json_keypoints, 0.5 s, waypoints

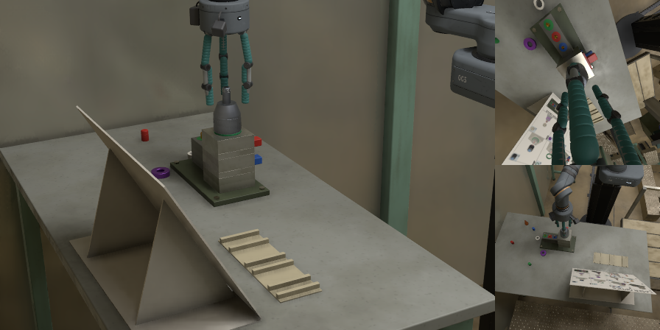R 557 -284 211, 1 0 -100, -98 -19 -1, 68. Camera 1237 1213 719, -40 -83 -38, -90 44 -2
{"arm": {"points": [556.8, -283.8, 330.5, 600.8, -275.3, 210.8, 514.0, -292.0, 210.3]}}

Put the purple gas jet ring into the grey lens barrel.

{"arm": {"points": [555.4, -341.2, 370.6, 626.2, -328.4, 264.9, 541.8, -343.5, 243.5]}}
